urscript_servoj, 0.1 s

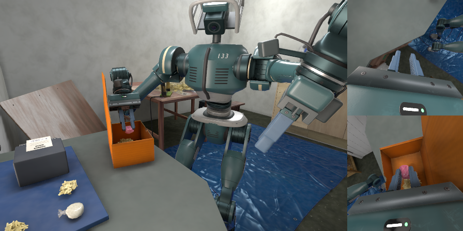R joints 30 36 -18 121 -118 93 -6, 460 -162 101, 37 47 -80, 78 -63 -1, 21. L joints 89 35 -59 46 -86 106 -77, 597 286 209, -1 -43 -90, -100 4 -1, 26. Torso joints 317. Base. Camera 956 300 358, -83 -47 -31, -49 87 1
servoj([0.5323, 0.6333, -0.3085, 2.1149, -2.0570, 1.6258, -0.1127]) # right
rq_move(206) # right
servoj([1.5540, 0.6025, -1.0309, 0.7956, -1.5023, 1.8536, -1.3488]) # left
rq_move(195) # left
set_torso([0.317])
set_base([0.000, 0.000, 0.0000])

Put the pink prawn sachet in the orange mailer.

servoj([0.6198, 0.5517, -0.4461, 1.9841, -2.1477, 1.6546, -0.1198]) # right
rq_move(207) # right
servoj([1.5545, 0.6025, -1.0304, 0.7954, -1.5015, 1.8546, -1.3486]) # left
set_base([0.000, 0.000, -0.0004])
